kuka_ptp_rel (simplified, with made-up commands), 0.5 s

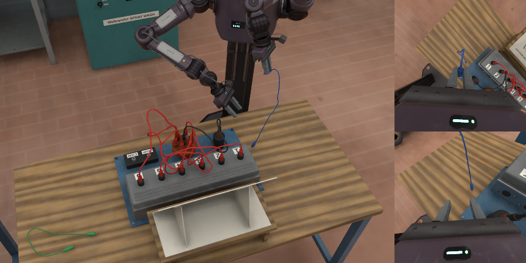R joints 54 53 -81 117 -35 -12 -118, 425 -4 140, 23 69 -69, 95 -31 0, 46. L joints 154 6 -128 101 -74 47 49, 456 103 433, 13 29 -95, 90 -43 0, 12. Torso joints 800. Base. Camera 1816 -38 1590, -65 -7 -76, -12 99 1

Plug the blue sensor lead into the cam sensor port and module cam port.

L: PTP_REL {A1 0.02, A2 0.09, A3 0.01, A4 0.11, A5 -0.01, A6 -0.04, A7 0.02}
L: GRIP(0.0)
